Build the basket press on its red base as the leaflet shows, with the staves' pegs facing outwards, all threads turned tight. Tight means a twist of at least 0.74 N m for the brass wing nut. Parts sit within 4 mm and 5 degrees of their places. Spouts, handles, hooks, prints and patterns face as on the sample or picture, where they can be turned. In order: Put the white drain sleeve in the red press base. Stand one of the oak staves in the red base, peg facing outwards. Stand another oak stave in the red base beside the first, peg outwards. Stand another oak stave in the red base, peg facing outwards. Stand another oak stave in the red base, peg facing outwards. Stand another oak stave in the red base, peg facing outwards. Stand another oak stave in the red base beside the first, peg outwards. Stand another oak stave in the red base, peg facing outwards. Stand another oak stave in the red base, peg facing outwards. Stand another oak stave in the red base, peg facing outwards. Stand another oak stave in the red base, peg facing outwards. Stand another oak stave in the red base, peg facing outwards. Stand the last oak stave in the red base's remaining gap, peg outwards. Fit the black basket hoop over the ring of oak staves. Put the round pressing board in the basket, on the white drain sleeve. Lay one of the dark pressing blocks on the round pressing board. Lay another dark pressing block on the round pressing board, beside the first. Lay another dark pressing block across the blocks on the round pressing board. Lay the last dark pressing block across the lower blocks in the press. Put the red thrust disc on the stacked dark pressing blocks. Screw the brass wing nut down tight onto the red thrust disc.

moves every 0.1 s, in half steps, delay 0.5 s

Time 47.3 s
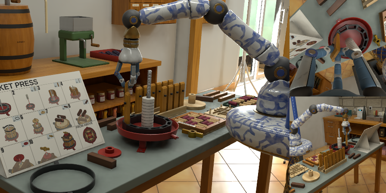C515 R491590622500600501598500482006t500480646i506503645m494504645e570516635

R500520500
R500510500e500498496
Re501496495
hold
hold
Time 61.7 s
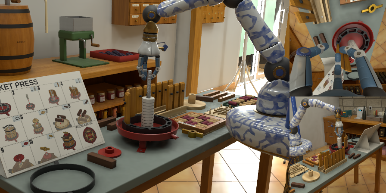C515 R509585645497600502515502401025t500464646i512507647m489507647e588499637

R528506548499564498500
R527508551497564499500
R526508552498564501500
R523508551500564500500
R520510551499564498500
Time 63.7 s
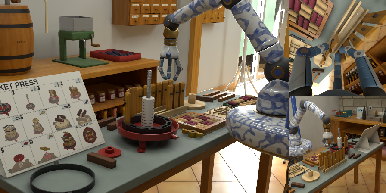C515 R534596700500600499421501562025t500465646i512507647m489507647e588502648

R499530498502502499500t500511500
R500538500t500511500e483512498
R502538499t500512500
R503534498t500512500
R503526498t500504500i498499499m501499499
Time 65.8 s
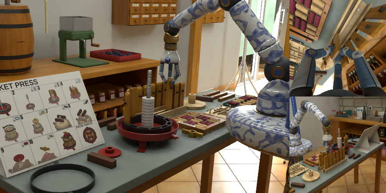C515 R535600700501600500423500564006t500481646i506504645m495504645e586504648

R474488451499438498500
R473490449498438501500
R474490448498438501500
R475490450500438500500
R473490449500436500500
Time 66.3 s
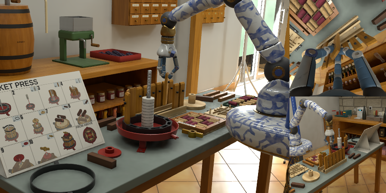C515 R529592689500600500403500523006t500480646i506504645m495504645e590500645

R473490449500438500500
R474490448500438500500
R474490448498436501500
R474490451498438501500
R474490451500438500500
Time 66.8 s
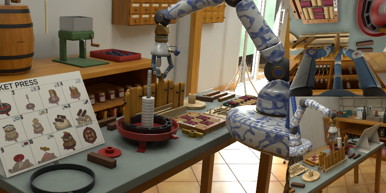C515 R522590675501600500407500464006t500480646i506504645m495504645e590499642

R474490448500438500500e488506486
R474490448500438500500
R474490448500438500500
R473490449498436501500
R474492451498438501500
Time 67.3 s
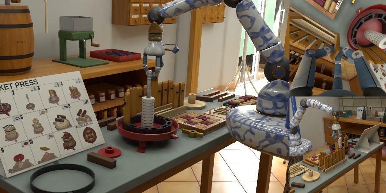C515 R514587661501600499443500418006t500480646i506504645m495504645e589500641

R476498451500442500500
R478502457501448502500
R487508473499466503500
R495514487498484501500
R498510497500494500500
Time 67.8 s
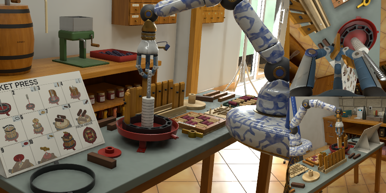C515 R507585647501600499500499400006t500480646i506504645m495504645e585502638

hold
hold
hold
hold
R502506492503502501500
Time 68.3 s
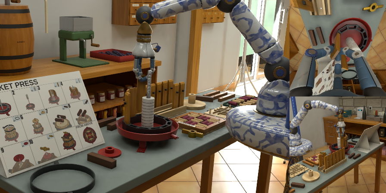C515 R503586639501600499533499406006t500480646i506504645m495504645e582504637

R504514486504502502500
R503516489
R501514495
R500514500
R500516500
R500520500
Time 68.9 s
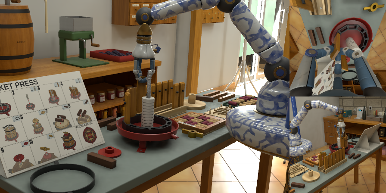C515 R503587639500600500533500406006t500480646i506504645m495504645e582504637

R500526500
R500528500
R501524502
R500514500
hold
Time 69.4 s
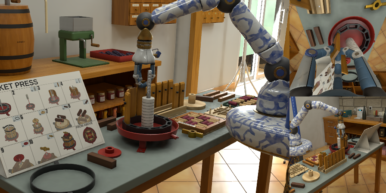C515 R503592637500600501533501406006t500480646i506504645m495504645e581505636

hold
hold
Rt500496498i505503502m495502501
hold
Rt500496499i505503502m495502502
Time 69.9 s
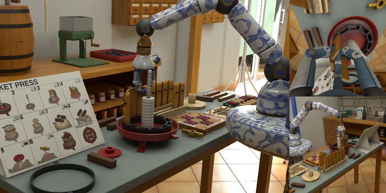C515 R503598637500600501533501406006t500480646i506504645m495504645e580506636

Rt500494500m495502502
Rt500491501
Rt500490502m498501500
Rt500492502
Rt500496501
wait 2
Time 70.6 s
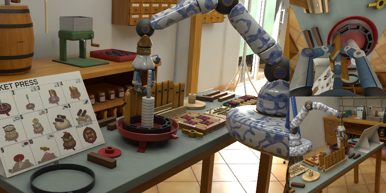C515 R503598637500600501533501406017t500475644i511507646m490506646e580506636

R501480502
R502456503502502499500
R508434514500514500500
R516428528500530500500
R526446545500546500500
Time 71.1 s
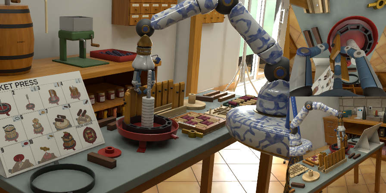C515 R503598637500600501533501406025t500465646i511507647m488507646e580506636

R530472556498558501500
R532494563498564501500
R533504564500564500500
R533510562500564500500
R534512563497564499500
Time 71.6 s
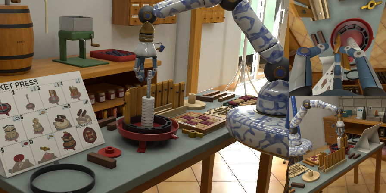C515 R506584641499600502517502402026t500465646i511507647m488507646e584502636

R533512564498564501500
R533514564500564500500
R533514562500564500500
R533514562500564500500e502498503
R533512562499564498500
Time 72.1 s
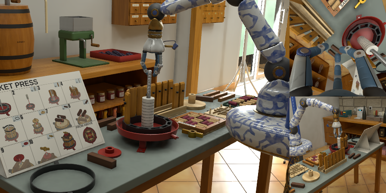C515 R514583657499600501464501407026t500465646i511507647m488507646e591498639

R533512562500564500500
R533514564500562500500
R534512563500564500500
R533512562500564500500
R533514562500564500500
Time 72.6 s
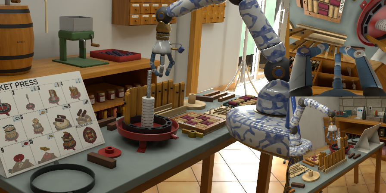C515 R524587675500600500413500450026t500465646i511507647m488507646e593497641

R533514562500564500500
R532514563500562500500
R531514561500558500500
R528516553500554500500
R519518537500538500500
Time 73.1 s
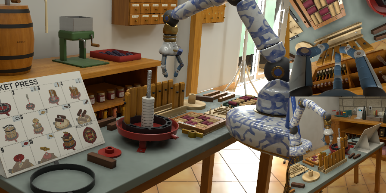C515 R533591693500600500400500510026t500465646i511507647m488507646e593498645

R512518521500520500500
R504510507501508502500
hold
hold
R500500500
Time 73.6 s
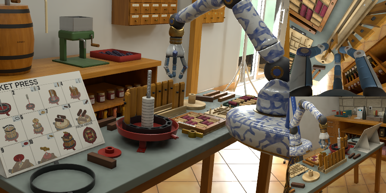C515 R541595707500600500418501557026t500465646i511507647m488507646e591501651

R500502500t500502500m501500500
R500516500499500498500t500508500
R498530501t500512500
R498540501t500512500
R500542500t500512500
R503536498t500509500
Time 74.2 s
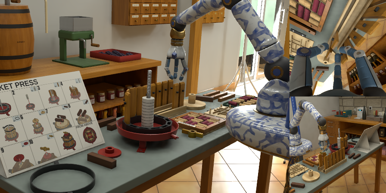C515 R542597710500600500424500565026t500465646i511507647m488507646e590502652

R505528497t500502499i495497498m505497498
R503514498t500504497i488492494m512492494
Rt500508494i483489490m516489490
Rt500510495i488492493m511492493
Rt500511495i488492493m512492493
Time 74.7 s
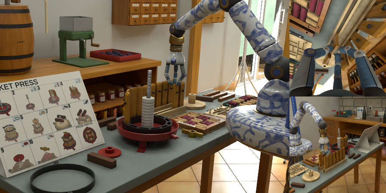C515 R542605710501600499424501565015t500479647i511507647m489507646e587505654

Rt500510496
hold
R500500500i488493492
hold
R500498500
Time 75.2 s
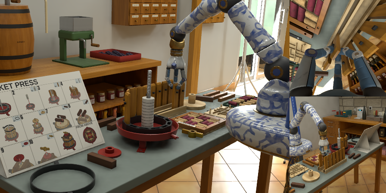C515 R543609710501600499424501565006t500481645i506504645m494504644e587506655

R500480500
R500460500
R499448498
R496444493499494498500
R488452472499476498500
R479464452500458500500
R474474439500446500500
R471480429500440500500e508486470
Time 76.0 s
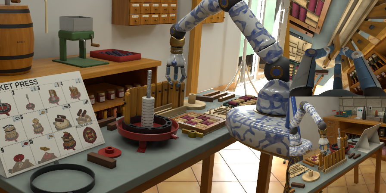C515 R543605709501600499424501565006t500480646i506504645m494504645e588504654

R470486427500438500500
R470488427500438500500
R471488429499438498500
R471486429497438499500
R470486427498438501500
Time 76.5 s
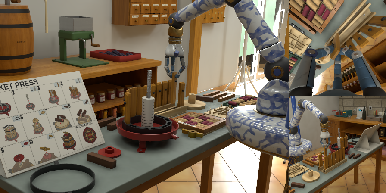C515 R539594702501600500411501546006t500480646i506504645m494504645e593499648

R471488429500438500500
R470488427500438500500
R471488429497438499500
R470488427497438499500
R470488427498438501500
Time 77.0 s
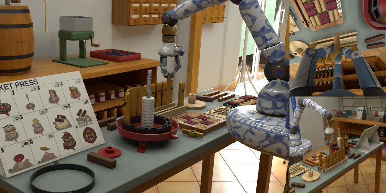C515 R530590680501600500402501483006t500480646i506504645m494504645e594497642

R470488427498438501500
R472490431500438500500
R473494437500444500500
R478500446498452501500
R486508464498468501500
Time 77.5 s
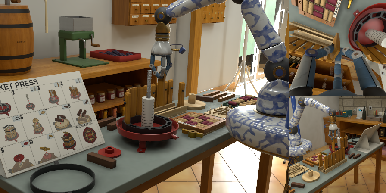C515 R522587661501600499428501430006t500480646i506504645m494504645e594496638

R493514483500486500500
R499510494
R501504497
R500500500
hold
